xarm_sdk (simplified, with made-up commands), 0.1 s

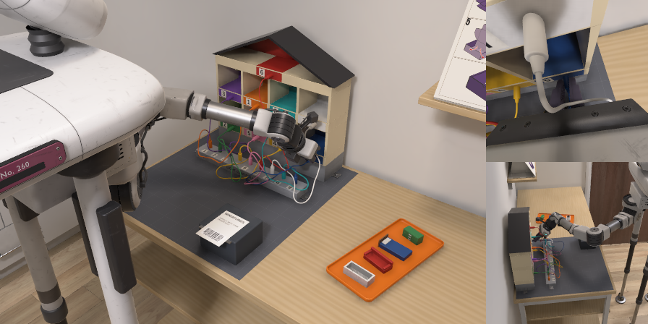R 864 -70 82, 67 1 -74, 1 -100 0, 11. Base. Camera -218 -740 865, 64 55 -53, 64 -77 -2
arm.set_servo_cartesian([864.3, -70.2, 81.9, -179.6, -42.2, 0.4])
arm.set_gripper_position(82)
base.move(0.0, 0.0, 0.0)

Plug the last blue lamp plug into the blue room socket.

arm.set_servo_cartesian([863.4, -69.1, 81.9, -179.6, -42.2, 0.4])
arm.set_gripper_position(198)
base.move(-0.1, 0.0, 0.0)
